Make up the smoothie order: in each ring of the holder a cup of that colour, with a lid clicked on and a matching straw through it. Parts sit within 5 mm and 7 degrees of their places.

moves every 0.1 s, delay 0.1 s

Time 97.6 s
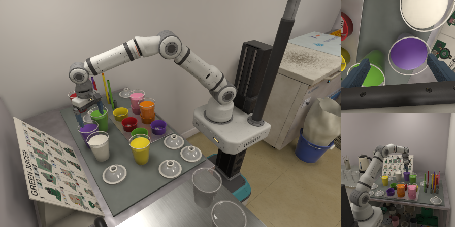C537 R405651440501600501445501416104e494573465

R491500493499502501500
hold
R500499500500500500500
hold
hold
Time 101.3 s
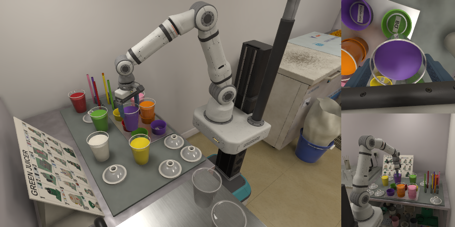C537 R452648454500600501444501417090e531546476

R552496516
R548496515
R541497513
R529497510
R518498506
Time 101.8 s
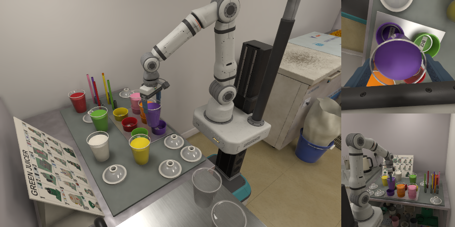C537 R477648461500600501444501417090e553540483

R508497503
hold
hold
hold
R500503500
R500509500
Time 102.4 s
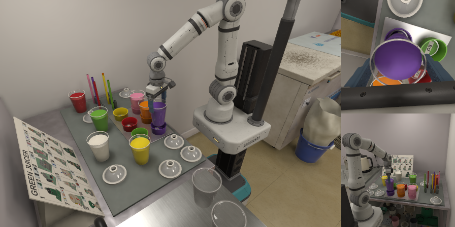C537 R482648462501600501444501417090e557540484

R500516500
R500518500
R501519500
R501517500
R500512500
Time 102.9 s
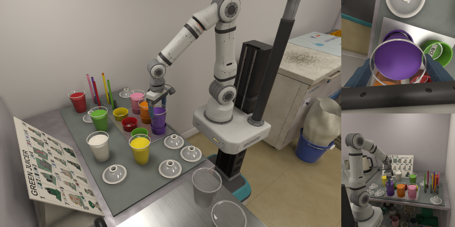C537 R482657462500600501444501417090e552541482

R501507501
hold
R501499501
hold
hold
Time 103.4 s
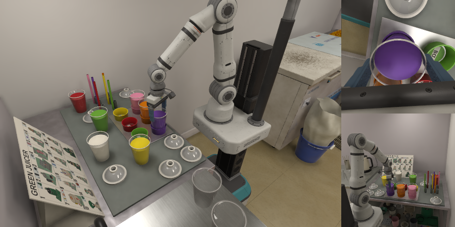C537 R482661462500600501444501417090e549541481

R500502500500500500514
hold
hold
hold
hold
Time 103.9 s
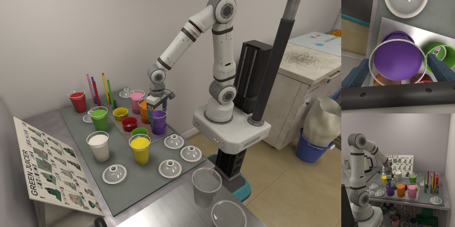C537 R481662462501600501444501417104e548541481

hold
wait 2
R500491500
R500481499
R499471496500498500500
R497468489500496500500
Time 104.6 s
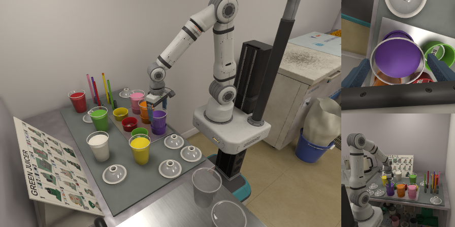C537 R481658462500600501444501417104e551541482

R491473474500493500500
R486482459500492500500
R483493449500491500500
R482500445499491500500
R482504444499491500500
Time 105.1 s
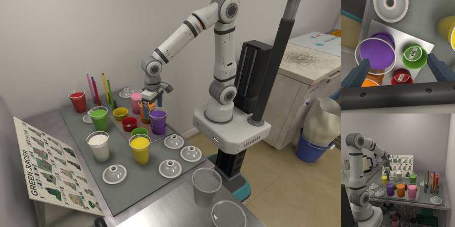C537 R476647447500600501453501411104e549541479

R481506444499491500500
R481508445500491500500
R483508448500492500500
R487506459499494500500
R491504473499495500500
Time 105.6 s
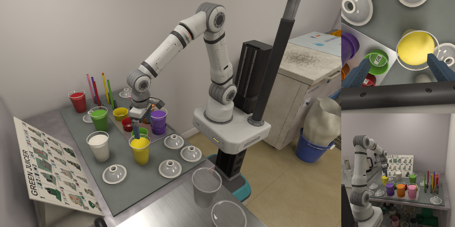C537 R466650420500600501468502405104e534547465

R495502488
R498500496
hold
hold
hold
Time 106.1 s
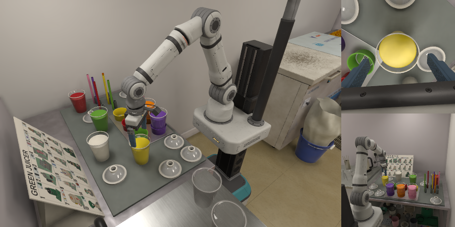C537 R463651412500600501472501404104e530550460

R500506500
R500512501500500501497
R500518501
R500520500500500500500
R500519500500500500497
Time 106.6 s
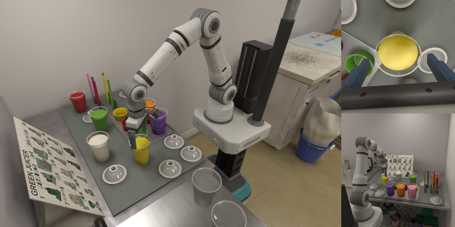C537 R463656413500600501472501404101e529550459

R500516500
R501510500500500500497
R500506500
R500502500500500500497
hold
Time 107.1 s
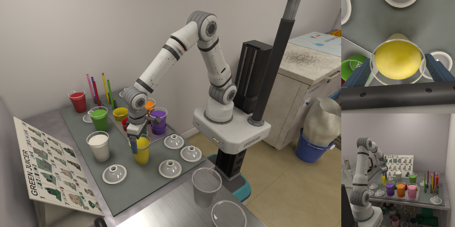C537 R463663412500600501472501404095e527552457

R500499500500500500497
R500500500
R500500500500500500497
hold
R500499500
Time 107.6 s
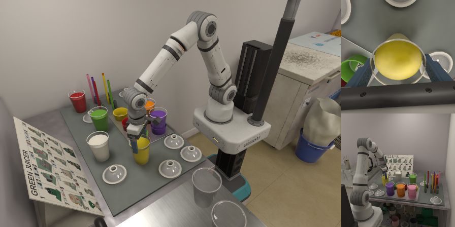C537 R463663413500600501472501404087e526552457

R500494500
R499487502
R495474508
R490465516499499500500
R484463528499498500500
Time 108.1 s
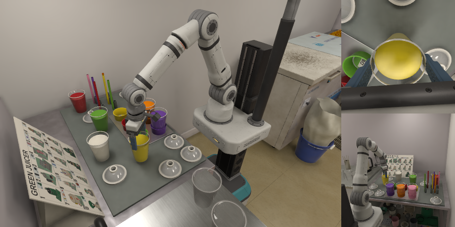C537 R462657414500600501472501404087e528551459

R478470539500498500500
R475481547500498500500
R474491551500498500497
R474500552
R475503553501498500500
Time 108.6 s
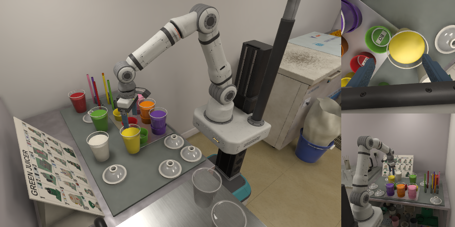C537 R451646436500600500476500403084e529548469

R475503553501498500497
R475500553501498501500
R478499548501499501497
R487499529
R496500510500499500497
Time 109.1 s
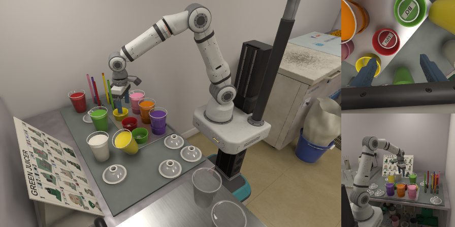C537 R440647462500600500478500402078e524549477

hold
R500500499500500500497
hold
R500500500500500500497
hold
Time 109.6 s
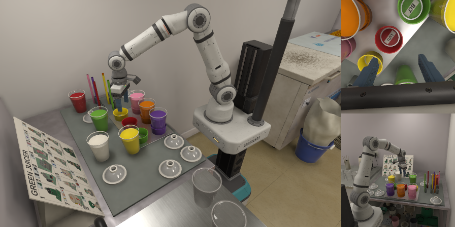C537 R440647463500600500479500402069e523549478

R500500500500500500497
hold
R500500500500500500497
hold
R500500500500500500497
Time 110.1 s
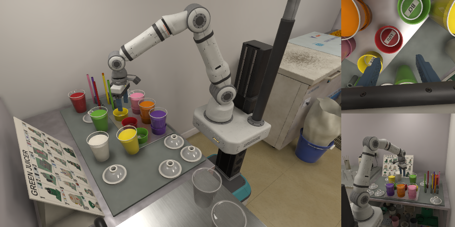C537 R440647463500600500479500402063e523549478

hold
R500499500500500500497
hold
R500499500500500500497
hold
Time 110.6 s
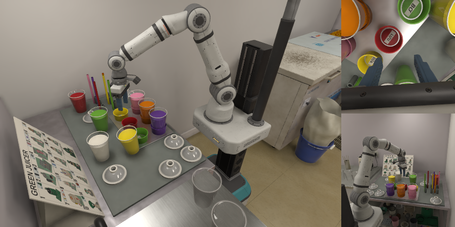C537 R440647463500600500479500402054e523549478

R500500500500500500497
hold
R501500500500500500497
hold
R500500500500500500497
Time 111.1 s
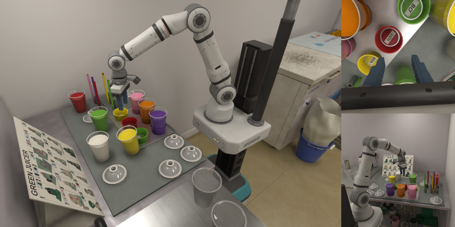C537 R440647463500600500479500402048e523549478

hold
R500500500500500500497
hold
R500499500500500500497
hold
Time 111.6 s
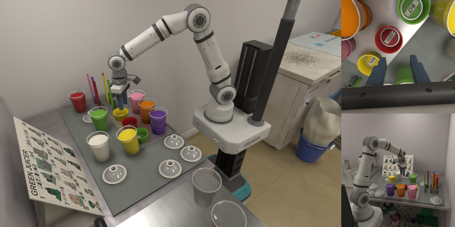C537 R440647463500600500479500402039e523549478

R500500500500500500497
hold
R500500500500500500497
hold
R500500501500500500497
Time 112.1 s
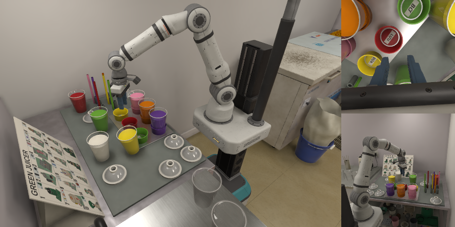C537 R440647463500600500479500402033e523549478

hold
R500500500500500500497
hold
R500500500500500500497
hold
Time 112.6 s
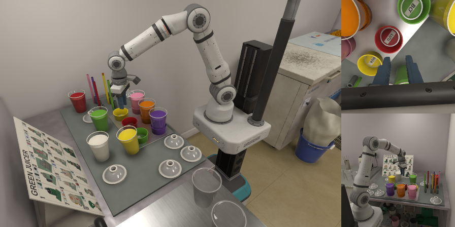C537 R439647463500600500479500402024e523550478

R501499500500500500497
R501500497500500500540
R502501490501500499540
R505502479501499498540
R508503464502499496540
